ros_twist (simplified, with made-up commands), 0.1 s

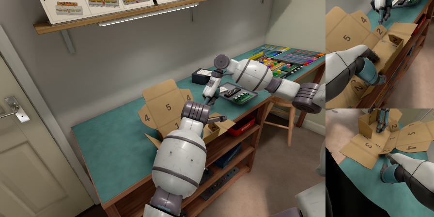R 759 -196 819, 0 -18 -98, 3 98 -18, 0, tips 34 100 109, 37 180 117, 7 50 81. L 581 114 833, -13 7 -99, -89 44 14, 75, tips 27 -34 153, 30 -130 153, 6 -129 155. Base. Camera 159 499 1431, 72 -42 -56, -57 -82 -11

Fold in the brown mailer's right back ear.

right_twist: {linear: {x: -0.158, y: 0.062, z: 0.054}, angular: {x: 0.01, y: 0.02, z: -0.28}}
right_gripper: {position: 0.000}
right_thumb: {thumb_x: 0.000, thumb_y: 0.000, thumb_z: 0.000}
right_index: {index_x: 0.000, index_y: 0.000, index_z: 0.000}
right_middle: {middle_x: 0.000, middle_y: 0.000, middle_z: 0.000}
left_twist: {linear: {x: 0.000, y: 0.000, z: 0.000}, angular: {x: 0.00, y: 0.00, z: 0.00}}
left_gripper: {position: 0.060}
left_thumb: {thumb_x: 0.000, thumb_y: 0.000, thumb_z: 0.000}
left_index: {index_x: 0.000, index_y: 0.000, index_z: 0.000}
left_middle: {middle_x: 0.000, middle_y: 0.000, middle_z: 0.000}
cmd_vel: {linear: {x: 0.000, y: 0.000}, angular: {z: 0.00}}
